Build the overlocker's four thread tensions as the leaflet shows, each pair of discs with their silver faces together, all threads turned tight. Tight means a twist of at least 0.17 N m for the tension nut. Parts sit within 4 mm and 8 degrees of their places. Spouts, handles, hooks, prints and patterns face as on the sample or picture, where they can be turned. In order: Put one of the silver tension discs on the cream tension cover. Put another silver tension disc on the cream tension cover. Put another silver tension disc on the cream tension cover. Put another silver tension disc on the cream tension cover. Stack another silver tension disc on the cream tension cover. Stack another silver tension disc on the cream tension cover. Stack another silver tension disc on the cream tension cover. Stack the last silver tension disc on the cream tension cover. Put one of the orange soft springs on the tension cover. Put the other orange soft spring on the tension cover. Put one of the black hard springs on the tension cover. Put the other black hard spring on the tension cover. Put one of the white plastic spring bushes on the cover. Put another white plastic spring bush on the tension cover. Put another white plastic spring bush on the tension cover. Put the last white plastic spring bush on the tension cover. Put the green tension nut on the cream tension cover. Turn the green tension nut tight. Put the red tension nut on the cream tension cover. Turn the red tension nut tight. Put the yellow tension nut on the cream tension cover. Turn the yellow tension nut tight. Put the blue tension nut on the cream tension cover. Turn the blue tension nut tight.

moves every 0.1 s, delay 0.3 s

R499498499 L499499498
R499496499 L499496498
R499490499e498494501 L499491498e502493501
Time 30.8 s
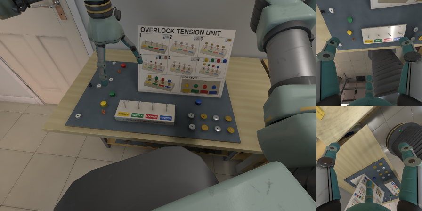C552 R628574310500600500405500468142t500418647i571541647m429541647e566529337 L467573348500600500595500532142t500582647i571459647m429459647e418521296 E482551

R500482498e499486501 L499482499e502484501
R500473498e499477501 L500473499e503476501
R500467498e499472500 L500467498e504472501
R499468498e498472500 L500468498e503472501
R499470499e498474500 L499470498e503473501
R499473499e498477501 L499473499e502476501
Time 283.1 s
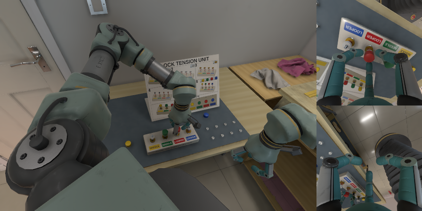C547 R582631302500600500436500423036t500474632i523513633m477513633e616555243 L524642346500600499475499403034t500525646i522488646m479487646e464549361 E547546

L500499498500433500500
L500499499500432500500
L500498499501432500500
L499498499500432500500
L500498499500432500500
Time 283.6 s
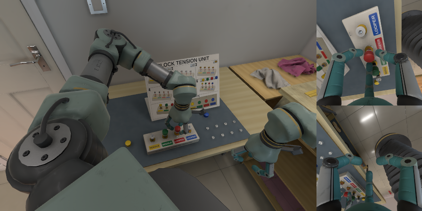C547 R582631302500600500436500423036t500474632i523513633m477513633e616555243 L524642346500600500556500417035t500525646i522487646m478487646e462553361 E547546

L500499498500432500500e499511499
L500499498501433500500
L500499499501433500500
L499499499500432500500
L500498499500432500500
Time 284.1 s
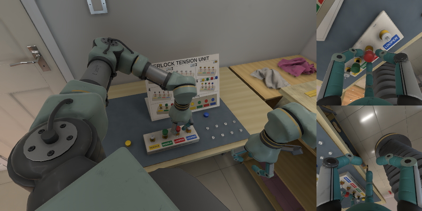C547 R582631302500600500436500423036t500474632i523513633m477513633e616555243 L524642346500600500600500507035t500525646i522487646m478487646e459559360 E547546

L500498499500432500500
L500498498500432500500
L500499498500432500500e500512498
L500499498500433500500
L500498499500433500500
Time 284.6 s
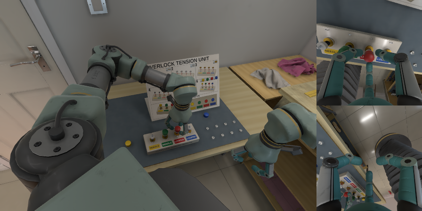C547 R582631302500600500436500423036t500474632i523513633m477513633e616555243 L524642346500600500545500589035t500525646i522487646m478487646e457565359 E547546

L500498499500432500500
L500498499500432500500
L500499498500432500500
L500499498500434500500t500496500i497501500m503502500
L500499498500442500500m504502500
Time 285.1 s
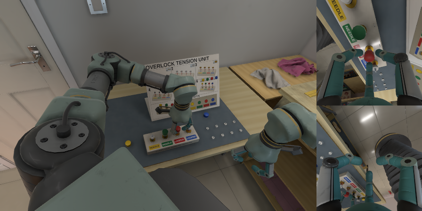C547 R582631302500600500436500423036t500474632i523513633m477513633e616555243 L524642346500600500446500584035t500525646i522487646m478487646e456570358 E547546

L500498499500453500500t500495500i497502500m504502500e501508498
L500499499500470500500t500495500i497502500m504502500
Lt500500501i497502500m504502500
Lt500501500i497502501m504502500
L500499498500502500500t500498499i501500500m501501499
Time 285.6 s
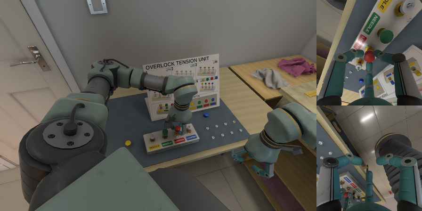C547 R582631302500600500436500423036t500474632i523513633m477513633e616555243 L524642346500600500401500512027t500521647i519489646m481489647e455576357 E547546

L500500498500514500500t500488495i489506494m512507493
L499500498500529500500t500479490i478512486m523513485
L500499499500546500500t500480490i478513486m524513485
L500498499501558500500t500482491i481512488m522512487
L500497498501565500500m521513487
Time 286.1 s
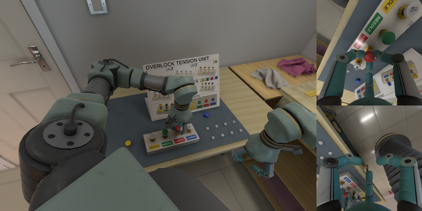C547 R582631302500600500436500423036t500474632i523513633m477513633e616555243 L524642346500600500401500514022t500519646i516490645m484491646e455576356 E547546

L500497498500567500500t500481490i478513486m523515485
L500498498500568500500t500478488i475515483m526516482
L500498499500568500500t500476486i473516481m529517479e506484504
L500497499500568500500
L500497499500567500500
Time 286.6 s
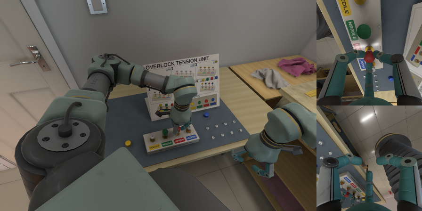C547 R582631302500600500436500423036t500474632i523513633m477513633e616555243 L524642346500600500449500586020t500518646i516490645m485491645e456572358 E547546

L500497499500567500500
L500497499500568500500
L500497499500568500500
L500497499500568500500
L500497499500568499500e506485502
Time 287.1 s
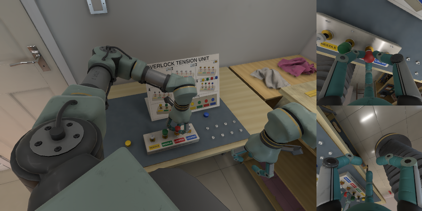C547 R582631302500600500436500423036t500474632i523513633m477513633e616555243 L524642346500600500548500588019t500517646i516490645m486490645e457565359 E547546

L500497499500568499500
L500497499501568499500
L500497499501568500500
L500497499501568500500
L500497499500567500500
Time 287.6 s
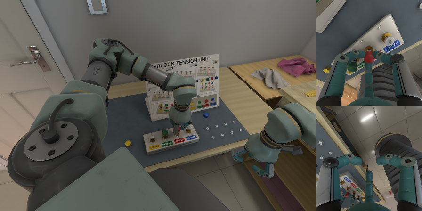C547 R582631302500600500436500423036t500474632i523513633m477513633e616555243 L524643346500600500600500492019t500517646i515490645m486490645e459559360 E547546

L500497499500567500500
L500497499500568500500e510486501
L500497499500568500500
L500497499500566500500
L500497499500558500500
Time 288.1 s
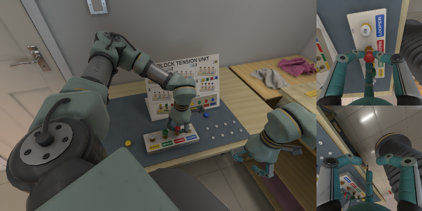C547 R582631302500600500436500423036t500474632i523513633m477513633e616555243 L524643346500600500554500416019t500517646i515490645m485490645e461555360 E547546

L500497498500548500500t500482491i479513487m522514486
L500497498500530500500t500494497i492505496m508505496
L500496498t500501500i501500500m499500500
Lt500502500i502499500m499499500
Lt500502500i502499500m498498500
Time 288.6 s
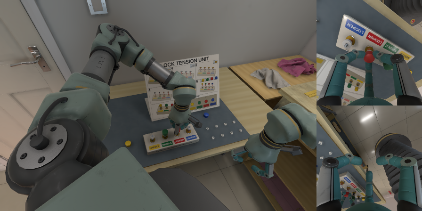C547 R582631302500600500436500423036t500474632i523513633m477513633e616555243 L524643346500600500465500406020t500518646i516490645m485490646e464549361 E547546

L500498498500500500500t500503499i502499499m498498499
hold
Li501499500
Lt500501500m499499500
Lt500501501i502499501m498500501
